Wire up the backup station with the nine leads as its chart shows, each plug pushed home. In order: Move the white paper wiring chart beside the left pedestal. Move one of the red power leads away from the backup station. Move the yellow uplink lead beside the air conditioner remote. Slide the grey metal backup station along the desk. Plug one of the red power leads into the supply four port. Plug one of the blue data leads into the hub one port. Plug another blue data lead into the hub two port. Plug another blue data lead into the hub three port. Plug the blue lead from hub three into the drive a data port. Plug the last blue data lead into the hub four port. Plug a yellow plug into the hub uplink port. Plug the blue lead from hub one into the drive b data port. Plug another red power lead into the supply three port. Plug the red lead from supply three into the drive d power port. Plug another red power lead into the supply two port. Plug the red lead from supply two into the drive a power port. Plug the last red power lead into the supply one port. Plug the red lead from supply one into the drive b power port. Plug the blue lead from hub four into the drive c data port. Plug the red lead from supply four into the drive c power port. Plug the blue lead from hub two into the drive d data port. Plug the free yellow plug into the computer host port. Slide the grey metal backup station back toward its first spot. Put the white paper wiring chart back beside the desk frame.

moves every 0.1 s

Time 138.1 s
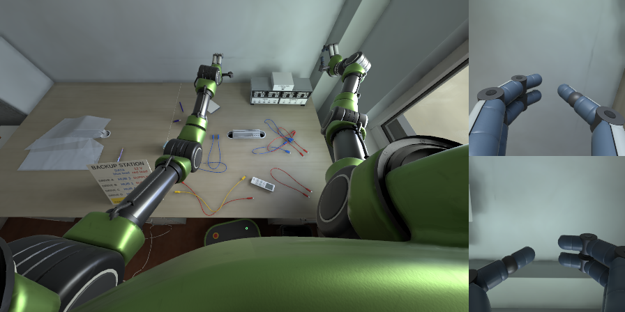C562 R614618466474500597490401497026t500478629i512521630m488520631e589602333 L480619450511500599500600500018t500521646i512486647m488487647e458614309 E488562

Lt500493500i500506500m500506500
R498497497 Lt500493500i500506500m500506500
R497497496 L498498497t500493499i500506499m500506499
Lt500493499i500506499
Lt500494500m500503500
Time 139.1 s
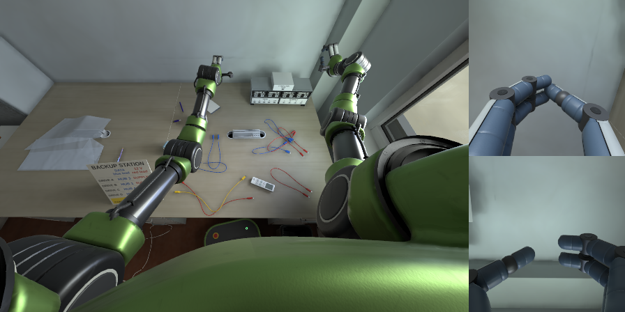C562 R614618466474500597490401497026t500478630i512521631m488521631e589603333 L480619450511500599500600500000t500505644i512498646m488498645e458614309 E488562

Rt500475516i500524516m500525515 Lt500481489i500516492m500515492
Rt500458516i500537516m500537516 Lt500483490m500514493
Rt500457508i500541509m500540509 Lt500484491i500514493
Rm500527502 Lt500485491i500512493m500513493
Rt500486498i500514499m500514499 Lm500512493
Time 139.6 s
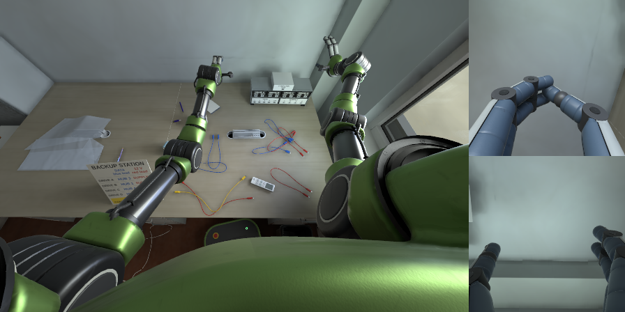C562 R614618466474500597490401497122t500428646i512567648m488567648e589603333 L480619450511500599500600500000t500503643i512499645m488499645e458614309 E488562

Ri500509498m500509498 Lt500486491
hold
Ri500504499 Lt500489493i500509495m500509495
Rm500501500 Lt500495497i500504498m500504498 B505498498
Lt500502500i500499500m500499500 B513496495
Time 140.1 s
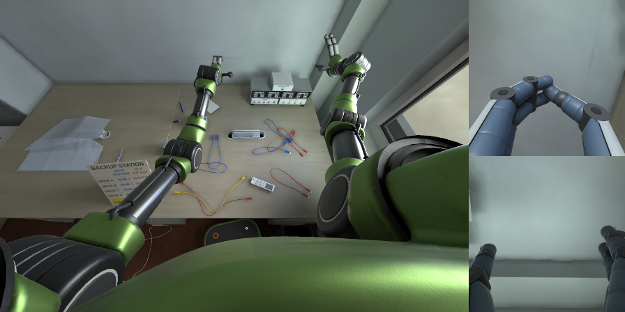C562 R614618466474500597490401497126t500425645i512574646m488574646e589603334 L480618450511499599500600501000t500504643i512499645m488499645e459614310 E488562

Lt500504501i500497501m500497501 B521493492
L499502503499500500500i500497501m500497501 B528491489
B535489487
Lm500499501 B541487485
Lt500496498i500503499m500503499 B544485484
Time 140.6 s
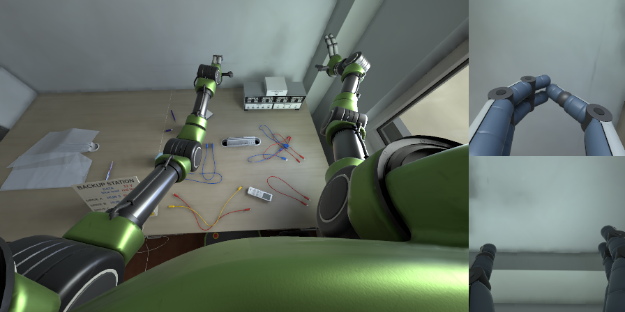C562 R614618467474500597490401497126t500425645i512574646m488574647e589602334 L480619450511500599500600500000t500507643i512496646m488496646e458614310 E488562

R499497497501500500500 Lt500487493i500511495m500511495 B545485483
Lt500480488i500516491m500516491 B545485483
Lt500485492i500513493m500513493 B544486483
Lt500493497i500507497m500507497 B541487484
Lt500500501i500501500m500501500 B536488486
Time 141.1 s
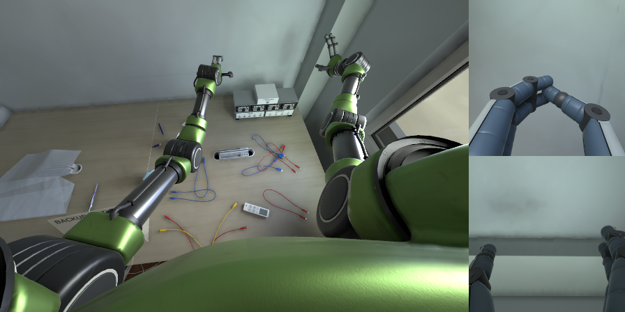C562 R614618466474500597490401497126t500425645i512574646m488574647e588604330 L480619449511500599500600500000t500503641i512498645m488498645e458614306 E488562

Lt500505503i500497502m500497502 B531489489
L499497496t500504502 B524492491
B516495494
Li500499500m500499500 B507498497
hold
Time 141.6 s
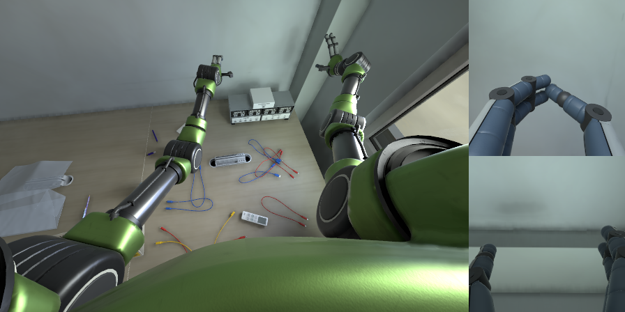C562 R614618465474500597490401497126t500425645i512574646m488574647e588604331 L480619449511500599500600500000t500507643i512496646m488496646e458615307 E488562

Lt500499500i500501499m500501499
Lt500491495i500508496m500508496
Lt500483490i500514492m500514492
Lt500485491i500513493m500513493
Lt500493496i500507497m500507497
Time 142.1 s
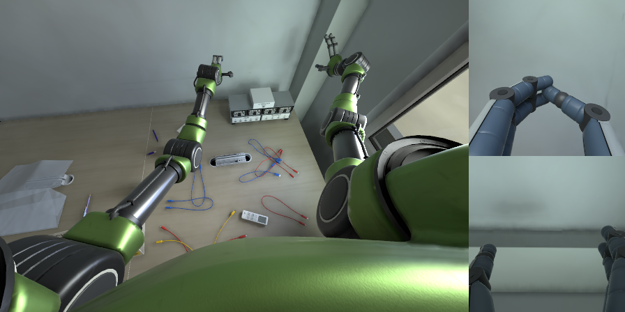C562 R614618466474500597490401497126t500425645i512574646m488574647e589603333 L480619450511500599500600500000t500503641i512499645m488499644e458614309 E488562

Lt500500501i500501500m500501500
Lt500505503i500497502m500497502
Lt500504502i500498501
hold
hold
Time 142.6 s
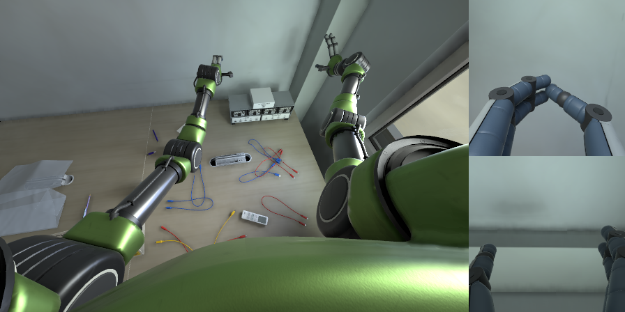C562 R614618466474499597490401497126t500425645i512574646m488574647e589604333 L480619450511500599500600500000t500507643i512496646m488496646e458614310 E488562

R505500502500501500500t500502500i500498500m500498500 L504499504
R510502504499501500500t500505500i500494500m500495500 L507499508500501500500t500492496i500506497m500507497
R509501503t500505500 L507499507t500483491i500513493m500514493
Rt500505500i500495500m500496500 Lt500480489i500516491m500517491
R500498497500501500500t500505500i500495500m500496500 Lt500488494i500511495m500511495
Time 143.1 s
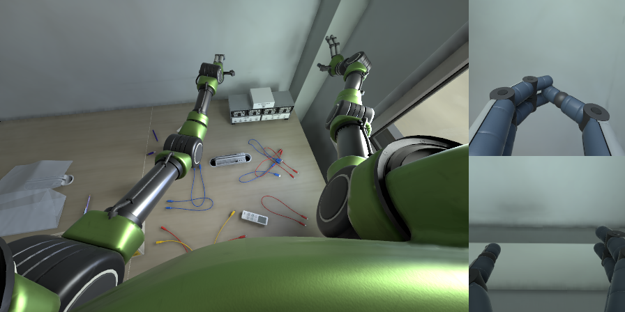C562 R617619468475500597490401498119t500431646i512567647m488568647e590597335 L482619452512500599500600500000t500502641i512499645m488499645e459610311 E488562

Rt500505500i500495500m500496500 Lt500496498i500505498m500505497
Rt500504500i500495500m500496500 Lt500502501i500500501m500499500
Rt500504500i500495500m500496500 Lt500505502i500498501m500498501
Rt500504500i500495500m500496500 Lm500498501
Rt500504500i500495500
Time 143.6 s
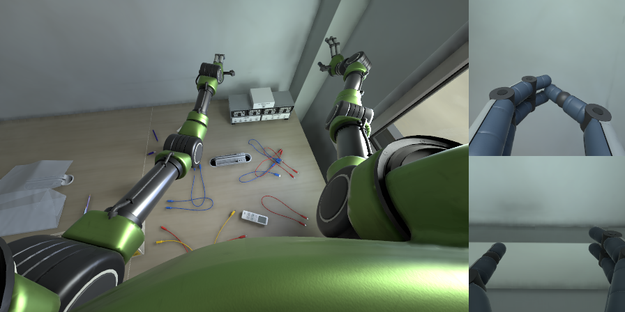C562 R617619468476500597490401498106t500438646i512560647m488562647e590598335 L482619452512500599500600500000t500505643i512497646m488497646e459610312 E488562

Rt500504500i500495500m500497500
R498500497t500504500i500495500m500497500 L499500497
R498503497t500504500i500495500m500497500e501499503 L498504497e500502502
R498508497t500504500i500495500m500496500e501504503 L498509498t500493497i500506497m500506497e500507503
R498513497t500504500i500495500e501510502 L499514498t500485492i500513493m500513493e500512503
